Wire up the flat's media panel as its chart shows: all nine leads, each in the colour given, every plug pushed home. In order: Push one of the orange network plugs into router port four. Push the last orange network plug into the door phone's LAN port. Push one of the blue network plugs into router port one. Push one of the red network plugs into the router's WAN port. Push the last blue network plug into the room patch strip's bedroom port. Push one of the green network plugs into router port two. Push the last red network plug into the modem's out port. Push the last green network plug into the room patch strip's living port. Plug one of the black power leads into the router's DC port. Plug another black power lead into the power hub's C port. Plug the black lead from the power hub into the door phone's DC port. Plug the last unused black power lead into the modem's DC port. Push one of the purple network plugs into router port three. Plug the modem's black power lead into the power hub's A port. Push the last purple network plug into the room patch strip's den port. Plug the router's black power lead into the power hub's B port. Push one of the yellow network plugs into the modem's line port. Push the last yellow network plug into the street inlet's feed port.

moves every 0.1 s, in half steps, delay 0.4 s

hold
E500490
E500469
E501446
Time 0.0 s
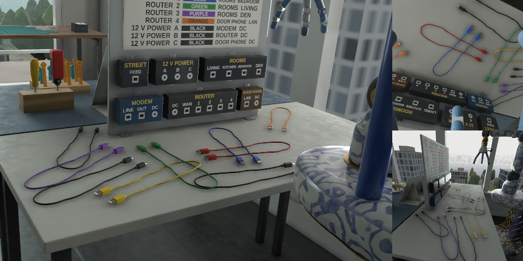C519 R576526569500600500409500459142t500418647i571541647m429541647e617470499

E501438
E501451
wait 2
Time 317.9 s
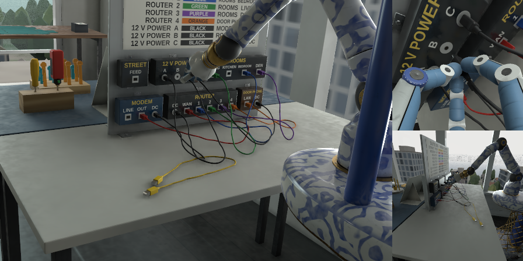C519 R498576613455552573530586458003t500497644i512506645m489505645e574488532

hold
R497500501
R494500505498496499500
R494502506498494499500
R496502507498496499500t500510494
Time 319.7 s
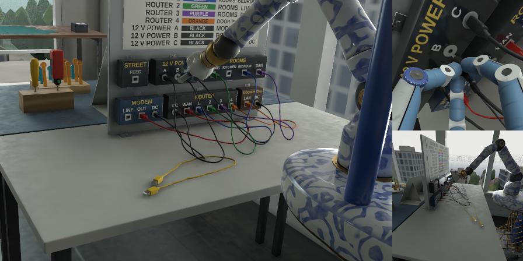C519 R496576615452552571531585458003t500497644i512506645m489505645e574490535

R496500507
hold
R496500505t500508495m525491483
hold
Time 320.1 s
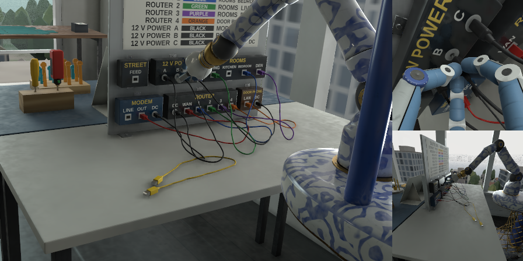C519 R495576617452552571531586459003t500497644i512506645m490505645e574491536

hold
R500500500
R503502497
R502502494
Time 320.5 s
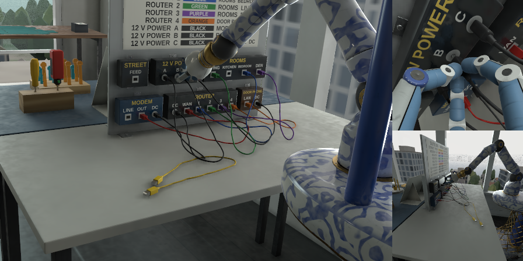C519 R494576617452552571531586459003t500498644i512507645m489505645e573491536

R502502494
Rt500508496i476491484m526492482
R500500500
R497500503
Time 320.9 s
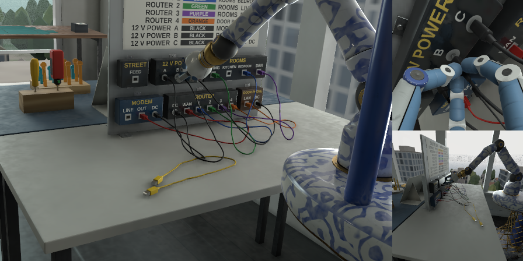C519 R495576617452552571531586459003t500497644i512507645m489505645e574491536

R496500507i475491484
R496500507
R495500509t500507495i476491484m526492483
R495500509
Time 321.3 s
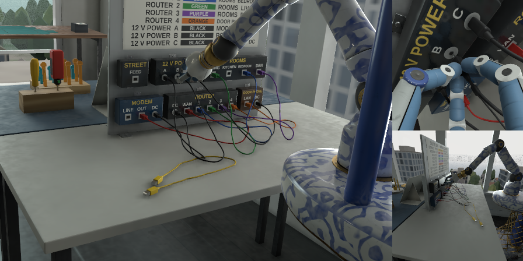C519 R495577616452552571531586459003t500497644i512506645m489505645e574491535

hold
Rt500506497
Ri476491485
R498500508
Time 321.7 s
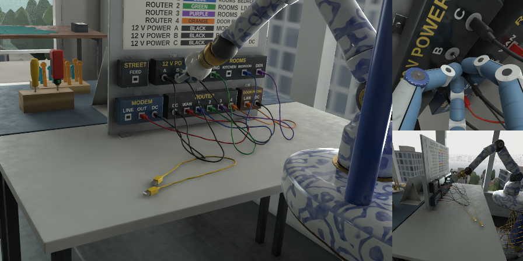C519 R494576617452552571531585458002t500498644i512507645m490505645e573491536

R501500504502500501500
R504500499505500504500
R509498492506502508500
R511496487508502509500i475491484m526492482
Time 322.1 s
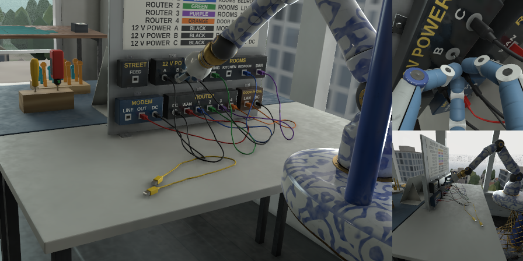C519 R494576617452552571531585458003t500498644i512507645m490505645e573491536

R508494488506500506500
R507496492
R503498497501500503500
R501500498
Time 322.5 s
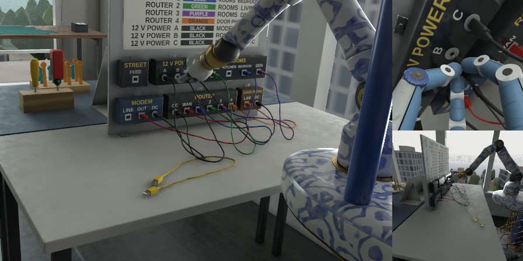C519 R496576616451548573528588461003t500497644i512507645m490505645e575491537

hold
hold
R499500502497498495500
R497502503494496492500
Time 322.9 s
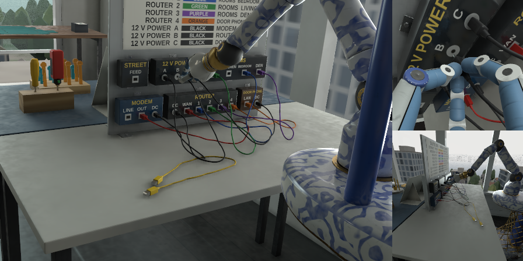C519 R496575614450545574525589463003t500497644i512507645m490505645e577490537

R497502503494496494500
R498500506495498496500
R496500507
R493500508
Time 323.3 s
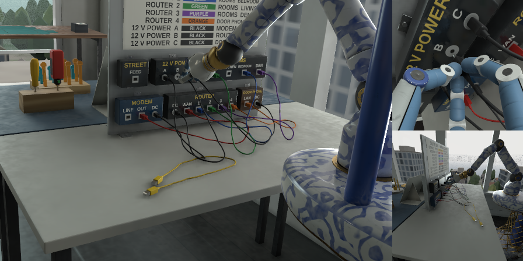C519 R496576615450547573528588462003t500497644i512507645m490505645e577490537

R495500509
R498500508t500506497
R498498508
R496498507
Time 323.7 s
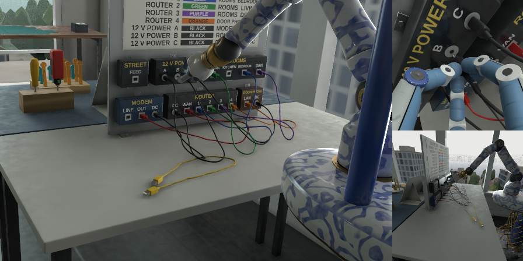C519 R495576616450550571530586460003t500497644i512507645m490505645e576490536

hold
hold
hold
hold
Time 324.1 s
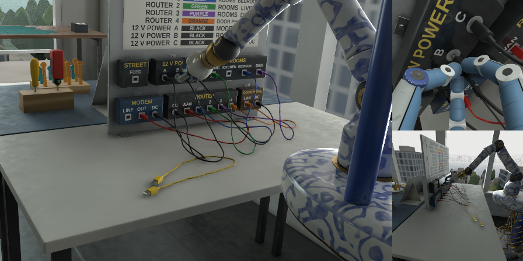C519 R495576617450550571530586460003t500497644i512507645m490505645e576491537

R496500505t500509494i470488479m531489476
R494500511t500510494i470488478m532489475
R494502513i469488477m532489474
R491502516m531489476
R490502518i470488479
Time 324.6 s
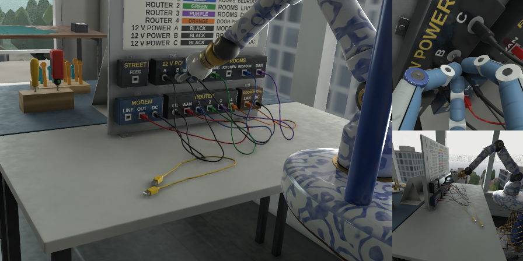C519 R494576617450550571530586460003t500497644i512507645m490505645e575491537

R488502519m531489476
R487504521t500516488i474485481m526485480
hold
R493500517502500501500
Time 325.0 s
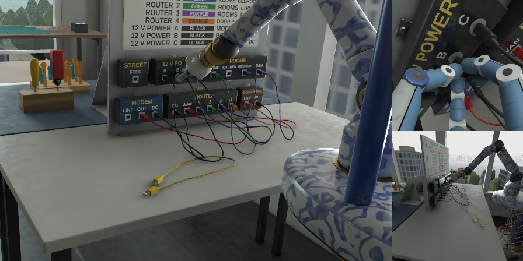C519 R494575618450550570530586460002t500499643i512507644m490506645e575492538

hold
R494502513t500513491
hold
hold
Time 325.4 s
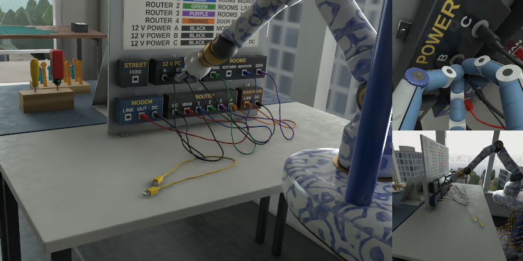C519 R493576619450551570531586460001t500500642i512507644m489505645e574493538

R499502504t500510493i480488487m521489486
R504502495t500503498i493496497m508496496
R504502495t500500499i500501500m500501500
R503500497t500500499i501501500m500502500
R504500495t500499499i501501499m500502499
R507498490i501501499m500502499
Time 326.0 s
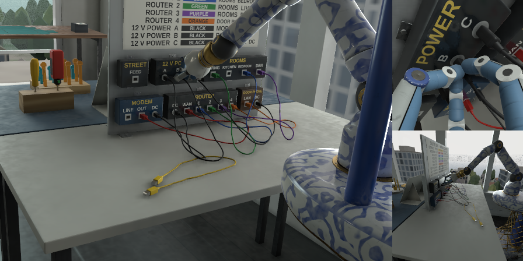C519 R493576619450550571531586460001t500500642i512507644m489504645e574493538

R516492476t500492501i505504500m496504500
R528484458500498500500t500483504i509506502m492507501
R543478436498486499500t500483504i507504502m494505501
R555478419497472497500t500488503m497503501
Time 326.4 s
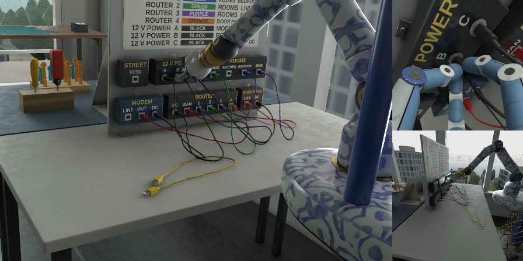C519 R494576618450550571531587460006t500498642i514508645m486505645e575492538

R555488412495458496500i500499501
R542504413495448496500i498499501
R521518419495444496500t500499500i498499500
R501522425495444496500t500499500e599536565
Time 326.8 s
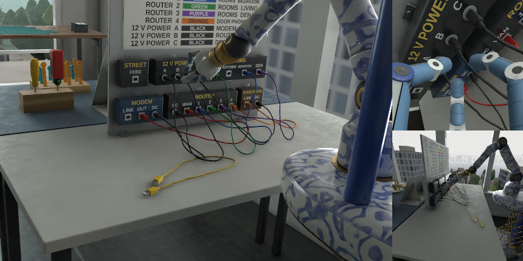C519 R501572607445551567534586462028t500481645i521513646m480511646e582486533

R486524433495446494500e596560582
R479522439497446495500
R474524444497444497500
R471526445497444497500
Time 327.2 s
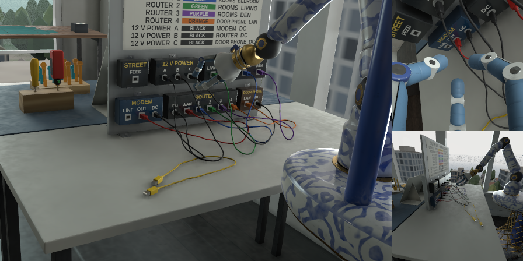C519 R509575587428555541550583475029t500478646i520512647m480511646e603482535

R470528449499444496500
R468528448500444494500
R467530446500446494500
R467530446500446494500
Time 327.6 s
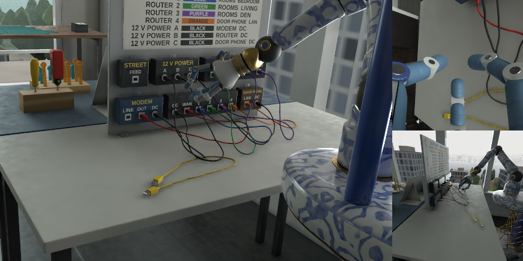C519 R503581572420560508560580496029t500477646i519512646m480511646e619496551

R467530444502446494500
R465532443502448494500
R463534438504448495500e422568522
R462540436504448495500
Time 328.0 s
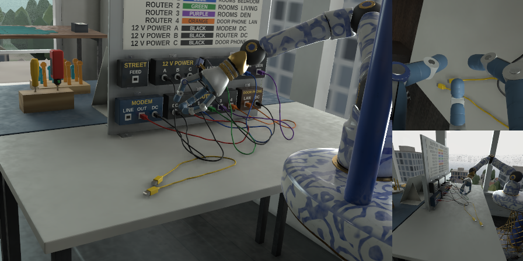C519 R497588559427564476560577521029t500477646i519512646m480511646e620517566

R459546430504448495500
R460552429506450495500
R467560439505458497500
R476562455503470497500e429550486
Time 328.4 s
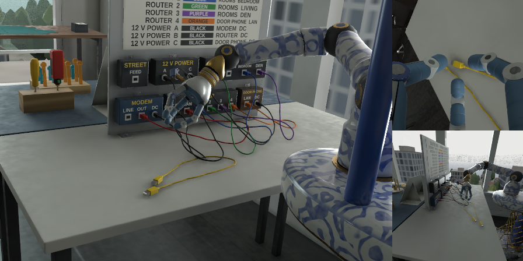C519 R490595545445567450549574546029t500477646i519512646m480511646e606534573

R486550472503484499500
R494534486
R498516493
hold
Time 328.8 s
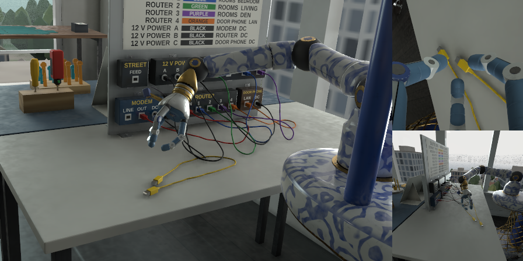C519 R482608531468570436532571562029t500477646i519512646m480511646e585545572

R500500500
hold
R502500501
R506506495500498500500
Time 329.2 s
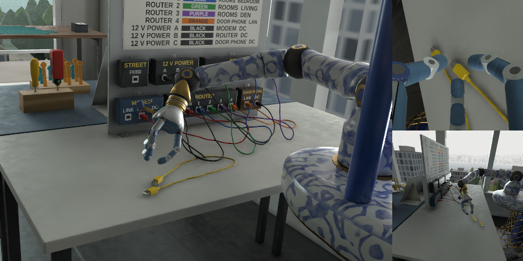C519 R481614527471571435529571564029t500477646i519512646m480511646e579551570

R512512487500496500500
R519522481500496500500
R522528477500494500500
R519530479
R513528485
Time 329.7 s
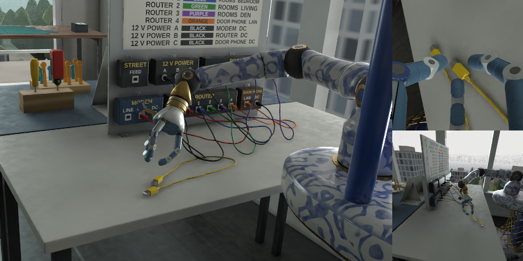C519 R482615527472571435529571565029t500477646i519512646m480511646e579551570

R506522494
R503516499
R502512501
R500508500
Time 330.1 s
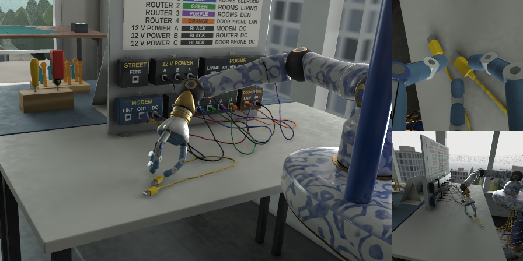C519 R486622522474571434527571566029t500477646i519512646m480511646e581553571

R500506500
Rm500502501e502512501
Ri501502501
Rm500504501
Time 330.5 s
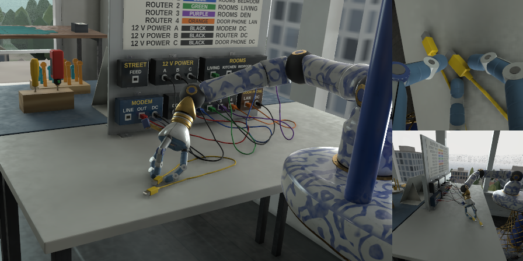C519 R487625522474571434526571566029t500477646i519511646m480510646e581555571

Rt500502500i498501501m502502501
R499504497t500504501i496500501m504500501
R499506497500502500500i496499501
R501506498t500505500i496499500m504500500
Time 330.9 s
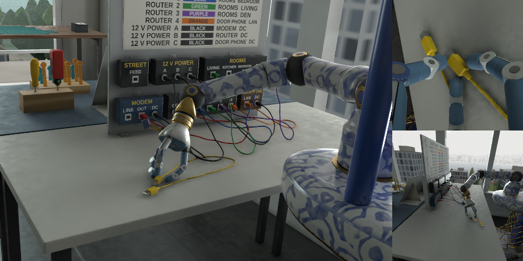C519 R487625522474571434527571566028t500477646i519509646m481509646e581556571

R501506498t500506499i495499500m505500500
Rt500506499i495500500
R500504500t500505500i500502501m500503501
Rt500504500
Rt500504500
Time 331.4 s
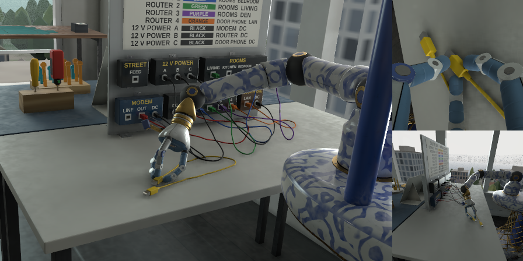C519 R487626522473571435527571565019t500482647i516507646m485506646e581556571

Rt500501500i499502500m501503500
R501502498t500503498i494499498m506500498
R500488500t500506496i489497495m510497495
R500470500t500509495i486495493m513495494
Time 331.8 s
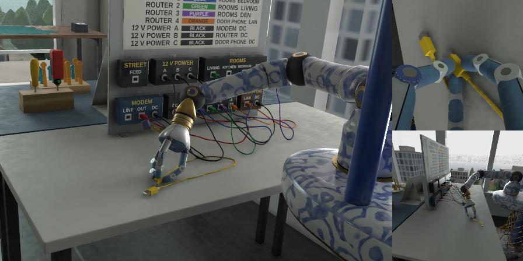C519 R487626522473571435527571565011t500489647i514505646m486505646e581556571

R501448504t500506497
R500434513t500504498m513495493
R498440520t500503499i486495493m514495493
R497454524e502488501
R495468522
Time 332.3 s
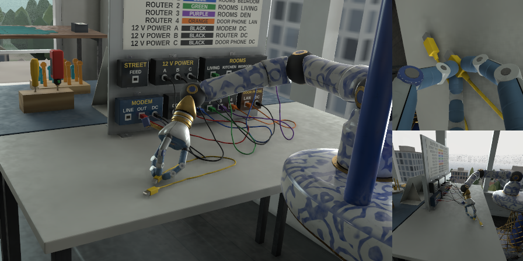C519 R487623522473571435527571565007t500493644i513505646m487505646e582554571

R498480514m514496493
R500490508i486496493
hold
hold
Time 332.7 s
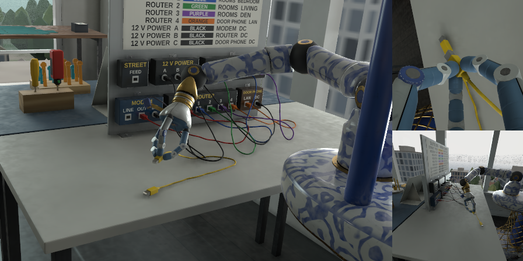C519 R486610526473571435527570566007t500493644i513505646m487505646e583547571

hold
R499494516500510500500t500507496i480493488m520493489
R496490534499524502500t500511493i475490483m525491484
R494486546497536501500t500511493
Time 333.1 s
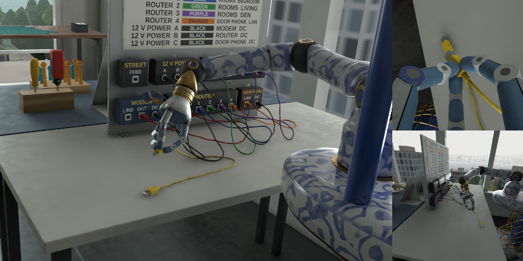C519 R486607528473571435527571565007t500493645i513505646m487505646e583546571

R494484553497546501500t500510494i475490483m525491484
R495486551497550503500e551470505
R494488544499550504500e544466501
R491490541499550502500t500509495i474491484
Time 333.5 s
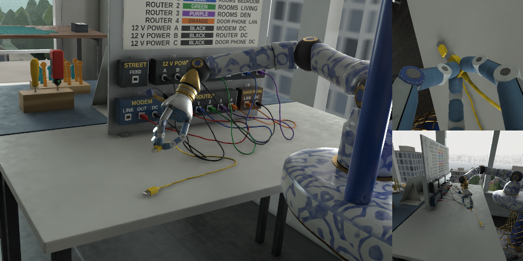C519 R485606533465570438535571561005t500494644i512505645m487504645e586545572

R490492539499550502500i474491483m526491483
R491494535499550504500m526492483
R492496533499550504500
R490498532499550502500i474492483
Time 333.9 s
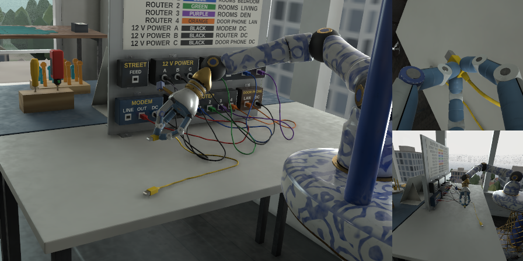C519 R483603544443569455554572543005t500495643i512504645m487504645e596538573

R486500531499550502500
R486500531499552502500
R485500533502552501500e417420417
R485500533504552501500t500508496i473492483m527492483e416442419
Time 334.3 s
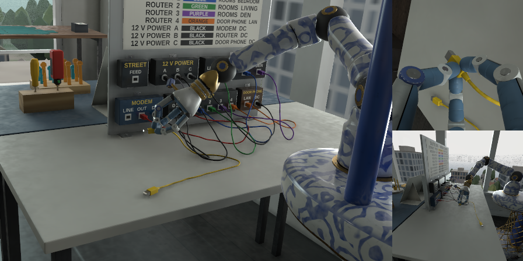C519 R480603553429567480565574519005t500495644i512504645m487504645e597523568

R483504534504552499500e416458419
R481506534503552499500m527493483e411472416
R479508533503552499500i474492483
R477508535504552499500m526493483
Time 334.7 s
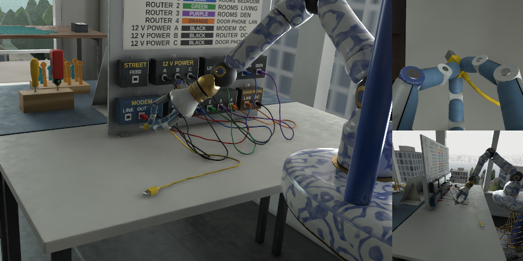C519 R477602562425566508565576493005t500495644i512505645m487504645e583504554

R474510536504552499500t500507496i474493483
R472512537504554499500i473493483
R468512540505552497500
R466512542505542497500
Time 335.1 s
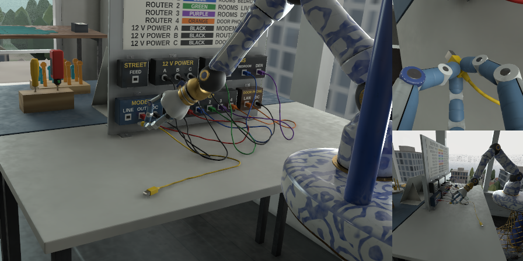C519 R472603571433564537557576469005t500495644i512505645m488505645e565499538

R467512540503532499500m527493483
R473512533t500506497
R478510523500504500500
R488504513
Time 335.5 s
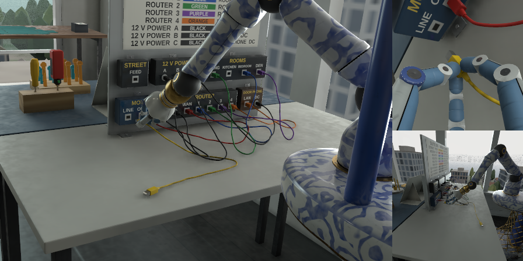C519 R466605581451563560541578452005t500495644i512505645m487505645e548504522

hold
R499500497
hold
Rt500505497
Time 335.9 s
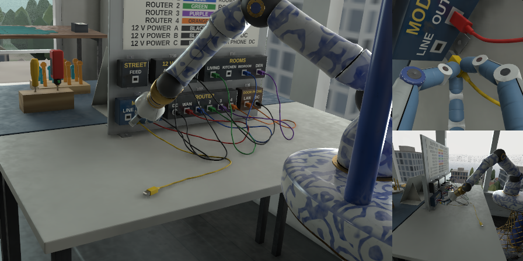C519 R461607588458563566536578448005t500495644i512505645m488505645e540512519

Rm527493482
R495498503502502501500
R492496506504502501500i473493482
R491498508503500503500
R491496508503500503500m528494482
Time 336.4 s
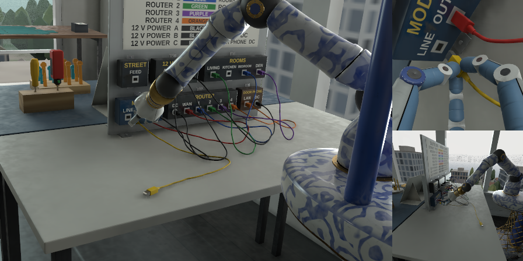C519 R461607588458563566536578449005t500495644i512505645m488505645e540513519

R493496510t500504498
R493498508i472493482
R495500509
R495500509
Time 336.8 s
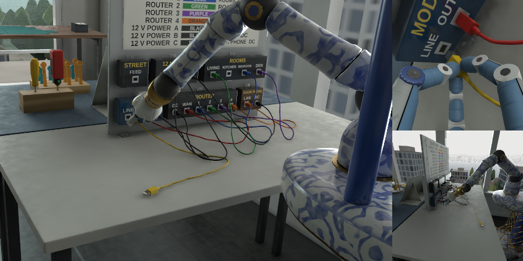C519 R459607589458561567534579450005t500495644i512505645m488505645e539514519

R494500511
R493500510
R494500511t500503499
hold
